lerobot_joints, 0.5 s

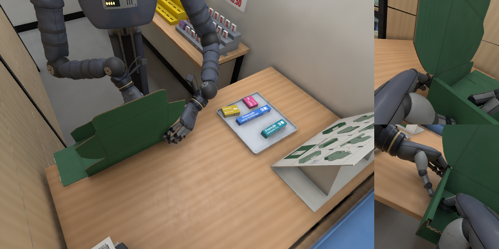R joints 8 15 -46 118 5 -75 40, 398 21 25, -7 23 -97, 96 27 0, 96, tips 15 -12 123, 29 95 127, 4 107 126, -12 107 122, -28 103 103. L joints 8 29 -24 93 89 -38 -6, 497 78 38, -8 -83 -55, -96 21 -17, 79, tips 22 -7 127, 21 -101 126, 4 -101 126, -13 -102 122, -28 -101 104. Torso joints 731. Base. Camera 1011 -13 734, -58 20 -79, 27 96 4
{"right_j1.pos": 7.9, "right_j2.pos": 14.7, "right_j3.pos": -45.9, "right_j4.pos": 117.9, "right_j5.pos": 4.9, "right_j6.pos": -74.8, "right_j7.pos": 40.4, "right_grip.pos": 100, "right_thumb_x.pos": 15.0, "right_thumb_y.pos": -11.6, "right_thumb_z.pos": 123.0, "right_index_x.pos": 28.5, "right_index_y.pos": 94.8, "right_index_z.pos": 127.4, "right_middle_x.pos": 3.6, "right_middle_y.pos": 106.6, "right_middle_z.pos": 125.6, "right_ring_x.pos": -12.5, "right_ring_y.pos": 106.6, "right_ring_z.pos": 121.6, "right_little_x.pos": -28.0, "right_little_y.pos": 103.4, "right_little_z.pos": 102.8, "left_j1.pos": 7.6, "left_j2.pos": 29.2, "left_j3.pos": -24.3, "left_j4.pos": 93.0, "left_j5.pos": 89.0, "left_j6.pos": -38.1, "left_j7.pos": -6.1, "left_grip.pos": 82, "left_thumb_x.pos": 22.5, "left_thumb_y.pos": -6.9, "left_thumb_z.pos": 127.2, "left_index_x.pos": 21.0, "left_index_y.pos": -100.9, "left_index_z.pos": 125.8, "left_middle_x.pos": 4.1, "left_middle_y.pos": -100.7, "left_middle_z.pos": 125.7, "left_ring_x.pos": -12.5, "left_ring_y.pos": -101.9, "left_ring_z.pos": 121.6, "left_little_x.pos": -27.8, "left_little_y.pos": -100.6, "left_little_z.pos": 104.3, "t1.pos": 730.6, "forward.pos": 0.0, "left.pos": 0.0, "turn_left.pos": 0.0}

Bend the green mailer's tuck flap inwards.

{"right_j1.pos": 8.7, "right_j2.pos": 15.6, "right_j3.pos": -45.9, "right_j4.pos": 118.2, "right_j5.pos": 5.3, "right_j6.pos": -75.4, "right_j7.pos": 39.2, "right_grip.pos": 100, "right_thumb_x.pos": 14.9, "right_thumb_y.pos": -12.5, "right_thumb_z.pos": 123.0, "right_index_x.pos": 22.3, "right_index_y.pos": 104.8, "right_index_z.pos": 124.8, "right_middle_x.pos": 3.7, "right_middle_y.pos": 106.6, "right_middle_z.pos": 125.6, "right_ring_x.pos": -12.5, "right_ring_y.pos": 105.9, "right_ring_z.pos": 121.6, "right_little_x.pos": -28.3, "right_little_y.pos": 104.7, "right_little_z.pos": 101.9, "left_j1.pos": 6.7, "left_j2.pos": 29.7, "left_j3.pos": -23.4, "left_j4.pos": 93.4, "left_j5.pos": 89.8, "left_j6.pos": -37.9, "left_j7.pos": -6.6, "left_grip.pos": 96, "left_thumb_x.pos": 15.0, "left_thumb_y.pos": 6.5, "left_thumb_z.pos": 125.2, "left_index_x.pos": 20.7, "left_index_y.pos": -100.2, "left_index_z.pos": 125.7, "left_middle_x.pos": 4.1, "left_middle_y.pos": -100.5, "left_middle_z.pos": 125.7, "left_ring_x.pos": -12.5, "left_ring_y.pos": -102.2, "left_ring_z.pos": 121.5, "left_little_x.pos": -27.8, "left_little_y.pos": -100.9, "left_little_z.pos": 104.7, "t1.pos": 730.8, "forward.pos": 0.1, "left.pos": 0.0, "turn_left.pos": 0.0}
